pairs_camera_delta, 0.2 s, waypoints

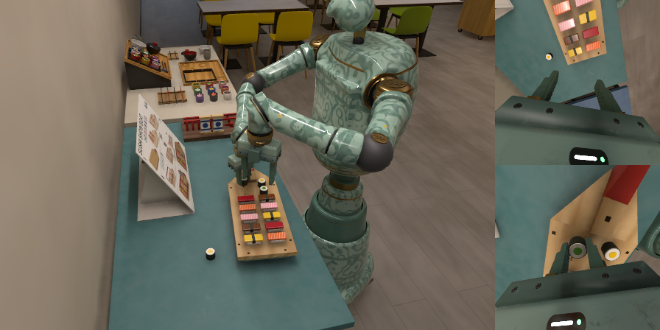R -16 57 1428, 0 81 58, 80 -35 49, 31. L 31 33 1043, -1 82 57, 92 23 -31, 69. Base. Camera 1713, 1 -82 -57

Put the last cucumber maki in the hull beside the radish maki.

R: position x=-1 y=+3 z=+2 rotation rx=+0.2 ry=-0.5 rz=-0.1 grip=-5 | L: position x=+1 y=+0 z=+0 rotation rx=-0.2 ry=+0.0 rz=+0.0 | base forward=+0 left=+0 turn_left=+0.0
